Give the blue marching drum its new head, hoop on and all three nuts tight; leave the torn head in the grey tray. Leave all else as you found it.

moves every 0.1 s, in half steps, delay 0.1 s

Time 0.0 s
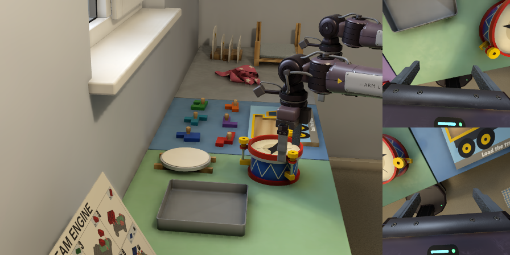C521 R608637672500600500544500590110e681585618 L565645579500600500544500590110e631585517

R501498498 L501498498
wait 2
Re490500493
hold
Re485500495
Re479498497
hold
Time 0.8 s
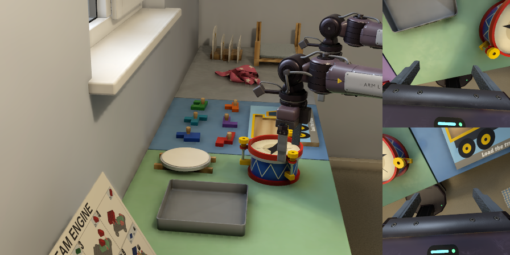C521 R608637672500600500544500590110e679585617 L565645579500600500544500590110e631585517

Re479498503
Re473498505
Re474498507
Re476496508
Re473496509
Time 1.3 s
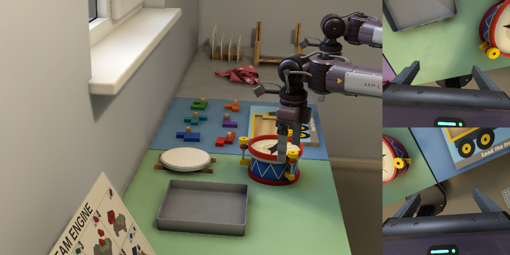C521 R608637672500600500545500590110e674585617 L565645579500600500544500590110e631585517

Re471496510
Re470494512
Re468494511
R501498498500500500460e468492511 L503500499500502500460
R494490495506500510460e497500510 L504490502505528509460
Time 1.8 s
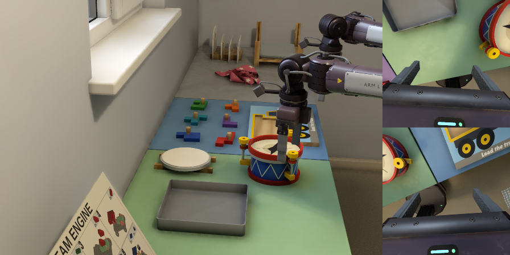C521 R608637672500600500545500590110e667583619 L565645579500600500544500590110e631585517

R483478489514498520460e549508522 L506476505509562522460
R479472479514498525500 L512466508510582529500
R478468471510498525500 L515464510506588529460
R474468472504496524460 L514464512502588528460
R471468472502496523464 L512466512498588526469
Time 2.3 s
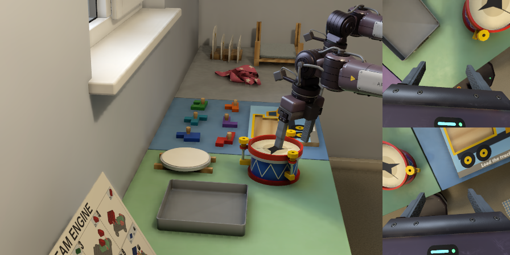C521 R604632669484598510544499590082e679585624 L567639581484598510585509552077e634585506

R471468472500496522500 L512466512496586527500
R473468473498496521500 L514466512495584529500
R476466472496498518500 L517464511493584528500
R477466471494498517500 L517462511490584529500
R477466471492496516500 L515464510490582529500
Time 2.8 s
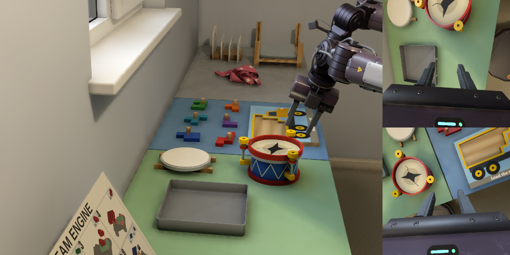C521 R596623662465593508541508591046e687585624 L570629585472593524590534473046e628582493

R477468471491494513500e477502484 L515464510488582530500
R474468472489496513500e487498522 L517464511485580530500
R476466472490496511500e517486593 L519466512485580530500
R480468472488494507500e524474623 L521466512485580530500
R485472472487494505500e510468610 L521464512482580531500e456486498
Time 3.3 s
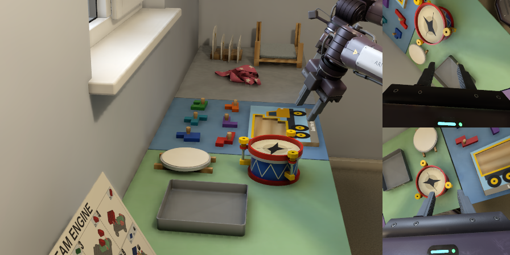C521 R589614654453588499535520591046e685584630 L574620587470588536532545417046e615576485

R483470471486496502500e495464596 L520464510482578531500
R480468468487496500500e485460589 L520466510483578530500
R480468468487494498500e475456582 L519466507481578529500
R482470469488494496500e469454576 L519466507480578531500
R483470471489494495500e460448572 L520466510480580531500e440484535
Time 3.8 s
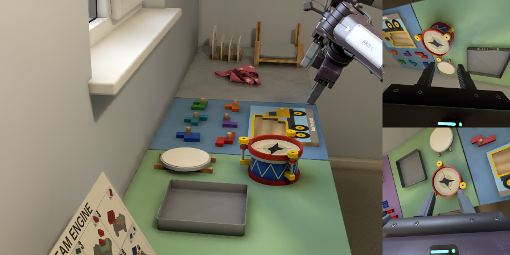C521 R583606646452587486531531590046e685574656 L580610591474587543453527416046e603572486

R483468471488494492500e454442566 L522466509479580530500e413458533
R483468471492494489500e448438559 L522466506480580528500e395432533
R483470471493494488500e443434552 L520466505480580528500e397420536
R486470471494496486500e439430546 L520468505478580527500e406414541
R486468471496496485500e435428537 L521466503479580525500e417408546
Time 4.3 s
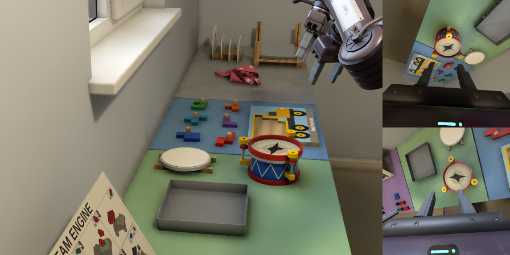C521 R578598638461589476529537588046e672558673 L585601594482589543404494472046e580559495

R487468471501496485500e432424529 L522466504478580522500e427404549
R486468473501496485500e429420521 L522466504478582522500e439398550
R485470472503496484500e426416510 L521464503478584522500e450392551
R485470472506496483500e424414500 L521464503479584521500e462386555
R486468475509496482500e423412489 L520464505478584518500e472380557
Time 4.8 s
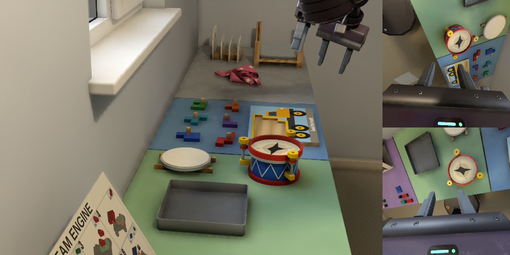C521 R573591631475594475532532589046e654537680 L590592595491594534418474550046e561532508

R486468475512496481500e426410479 L521464503477586515500e486378560
R485470477515496483500e426408468 L521464503476588513500e500366558
R486470478517498484500e430408457 L521464502475588510500e518358563
R488470479521498484500e430406443 L520464501472588506500e536366567
R488470483528498485500e433406429 L519466498469588505500e546388570
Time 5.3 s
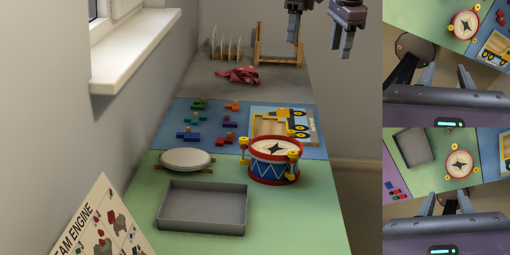C521 R569583625492599486534516593046e635512674 L595583596498599516486484598046e559497525

R492478489521498490500e453434441 L513476497477562502500e534436548
R498490495509500495500 L505490498491526500500e514478520
R501500498 L503498499
hold
hold
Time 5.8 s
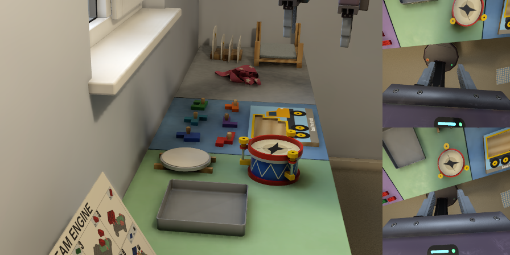C521 R567579622501600500534500594046e626498663 L598579596500600500531500595046e567481536

hold
hold
R506496496 L506498496
R506496496
hold
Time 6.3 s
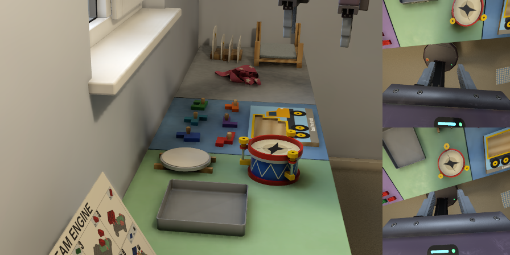C521 R567578622501600500533500594046e626498664 L598579596500600500531500595046e566481535

hold
hold
B506498502
B515496505
B525493509
B532490511
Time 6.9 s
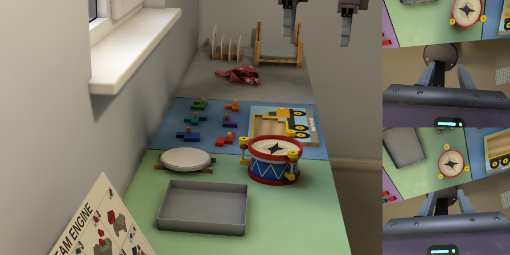C521 R565578623500600500533500594046e623498665 L597578597500600500530500595046e564481537

B537489513
B538489513
B535490512
B529492510
B520494508
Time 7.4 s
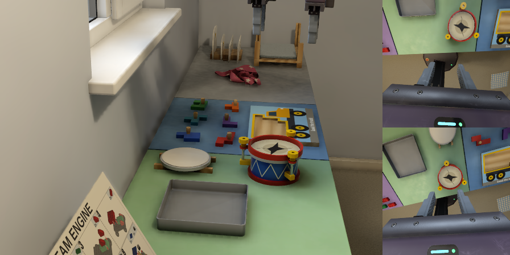C521 R546579633501600500529500596046e603498676 L578579608500600500525500597046e551481545

B510497504
hold
hold
hold
hold
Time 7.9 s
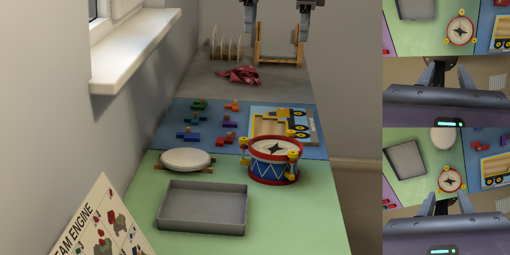C521 R542578634500600500527500596046e598498679 L575578609500600500524500597046e547480547

R496504503500500500500
hold
hold
hold
hold
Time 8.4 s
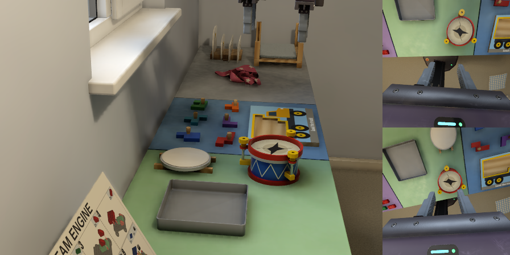C521 R541579634500600500527500596046e597498679 L574579610500600500524500597046e547481547

hold
R503502499 L501502498
R500510500e497512496 L500510500e500512500
R500518500e497520496 L500518500e500522500
R503526499e497528496 L503526499e500530500
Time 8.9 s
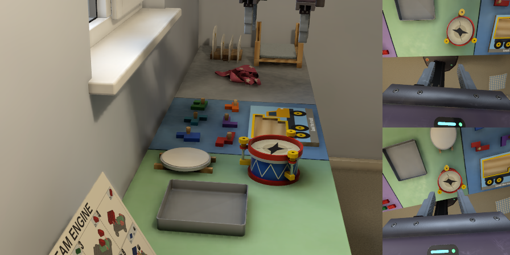C521 R542580634500600500527500596046e597499679 L574580610500600500524500597046e547482547

R504532497e497536496 L504532497e498536499
R504540497e497544496 L504542497e497542501
R503548499e497546496 L503548499e498546504
R503548499e497546496 L503548499e499546502
R503544499e497546496 L501544498e498546499
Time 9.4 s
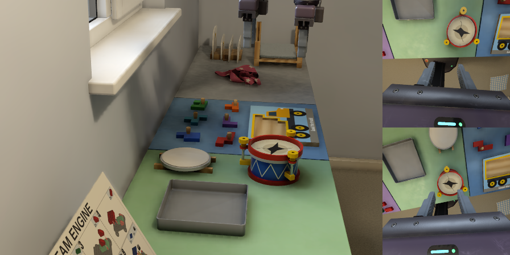C521 R542590634500600500527500596046e597509679 L574590610500600500524500597046e546492548

R501540498e497544496 L501540498e498544499
R503538499e497542496 L503538499e500542500
R504540497e497544496 L503540499e500542500
R504542497e497544496 L503542499e500544500
R503542499e497544496 L501542498e498544499
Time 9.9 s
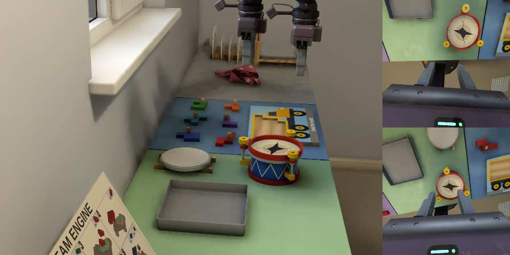C521 R542602634500600500527500596046e597521679 L574602610500600500524500597046e546504548

R503538499e497542496 L501540498e498542499
R501536498e497540496 L501536498e498540499
R503536499e497540496 L503536499e500538500
R503538499e497542496 L503538499e500542500
R503540499e497544496 L504542497e500544500
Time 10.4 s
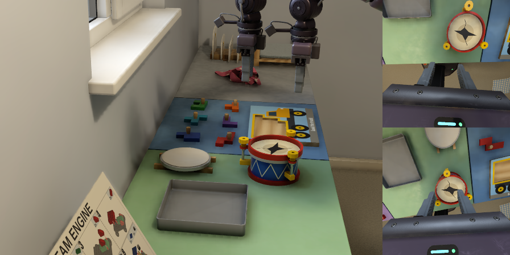C521 R542613634500600500527500596046e597532679 L574613610500600500524500597046e546515548

R503542499e497544496 L503542499e498544499
R503538499e497542496 L501538498e498542499
R503534499e497538496 L501534498e499538497
R503538499e497540496 L503538499e500540500
R503540499e497542496 L503540499e500542500
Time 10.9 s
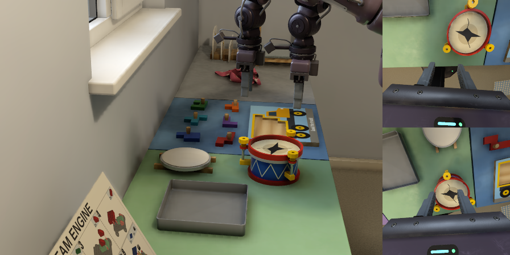C521 R542624634500600500527500596046e597543679 L574625610500600500524500597046e546526548

R503540499e497544496 L503540499e500544500
R501540498e497544496 L501540498e498544499
R501540498e497542496 L501540498e498542499
R503538499e497540496 L503540499e500542500
R503536499e499542497 L503536499e501542498
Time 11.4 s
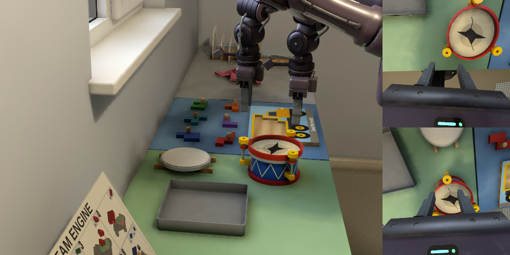C521 R542636634500600500527500596046e597554679 L574636610500600500524500597046e546537548

R503530499e499540497 L503530499e502538496
R503522499e499530497 L501522498e501528498
R503512499e497516496 L503512499e498518499
L503504499
hold
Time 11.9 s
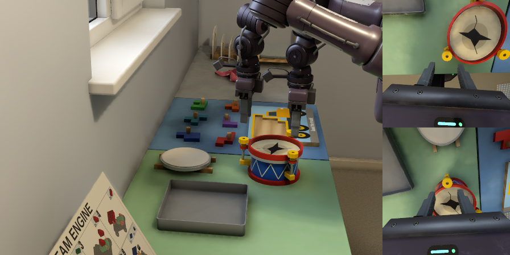C521 R542643634500600500527500596046e597563679 L574643610500600500524500597046e547545547

hold
hold
R500516500500506500500e497502496 L502516501500502500500
R499532502500510500500e496498494 L502532501
R498546504500512500500e494498490 L501546503500502500500
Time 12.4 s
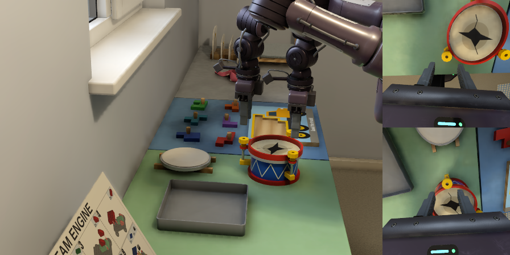C521 R542646634500600500530500595046e597563679 L574646610500600500525500597046e546546548

R500554504500512500500e494496490 L501554503500504500500
R502552501500512500500e492502489 L502552501
R503542499500510500500e493510492 L503544499502502501500
R503534499500506500500e494514495 L501534498
R503524499 L501524498
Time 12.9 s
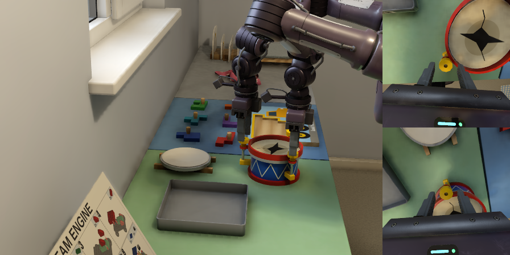C521 R541659635501600500539500592046e596563677 L574659610500600500527500596046e545554552

R503512499 L503512499
hold
hold
hold
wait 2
R501500498 L500500500
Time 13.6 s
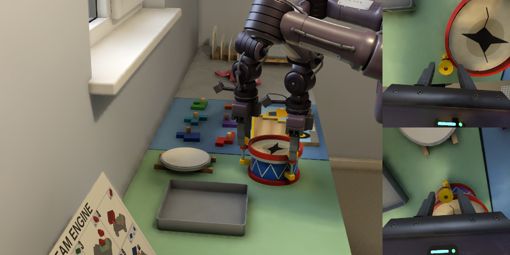C521 R541661635501600500540500592046e595564677 L574662610500600501527499596046e545556553

R498500499 L498500499
hold
hold
hold
R503498499499500502460 L502498501500500500460
R503498499499500502460 L502498501500500500460
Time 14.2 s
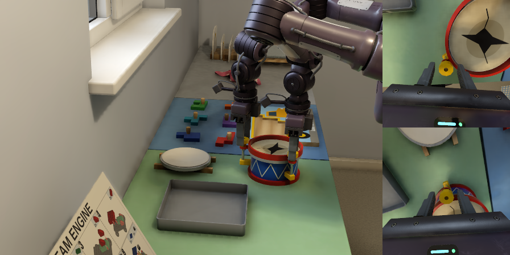C521 R541662635501600500540500592046e595564676 L574662610500600501527499596046e545556553

R503498499500500500460 L503498499500500500460
hold
R501500498502500501470 L501500498500500500460
hold
hold
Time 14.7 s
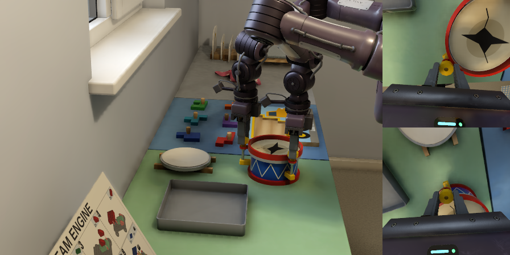C521 R541662635500600500540500592028e595564677 L574661610500600500527500596029e545556553

hold
R503500499500476500500
R503500499500436500500
R503498499500406500500e495478487
R503498499501396498500
R503498499501396498500e495472482 L501500498500478500500
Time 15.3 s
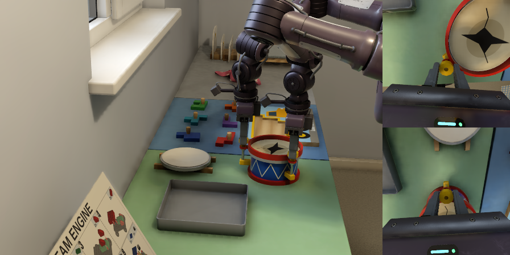C521 R541661635500600500499500600028e595562676 L574661610500600500527500596029e545556553

R503500499500398500500 L501500498500438500500
R503500499500398500500 L501500498500408500500
R502500501500396500500e497470479 L501500498500400500500
R502500501500396500500e496476480 L501500498500400500500
R502498501500396500500e498490490 L503500499500400500500
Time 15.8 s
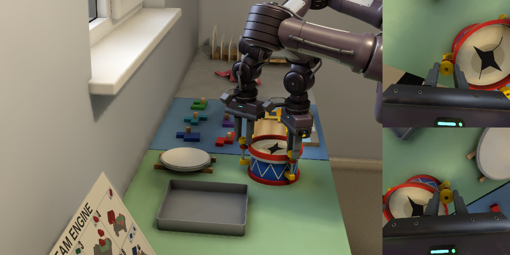C521 R541661635500600500416500555028e595554671 L574661610500600500469500595029e543560551

R502498501500398500500e497502496 L503500499500400500500e500504500
R502498501502398501500e497502496 L503500499500400500500e503494504
R502498501500396500500e497502496 L503500499500400500500
R500500500500396500500e497502496 L503500499500398500500e501500503
R500500500500398500500e497502496 L503500499500400500500
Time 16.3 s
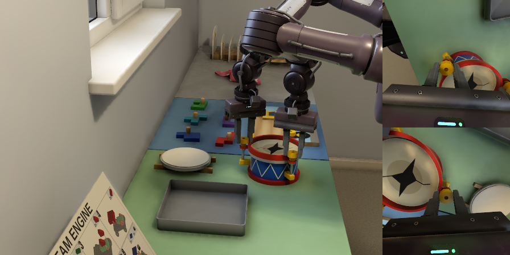C521 R541661635500600500408500461028e595552670 L574661610500600500405500530028e543563551

R500500500501396503500e498506499 L503500499500400500500e499502502
R500500500499396502500e498504499 L504500497500400500500e501494503
R500500500500396500500e497502496 L504500497500400500500
R500498500500396500500e498504499 L504500497500400500500e500500500
R500498500499398502500 L504500497500400500500e500498500
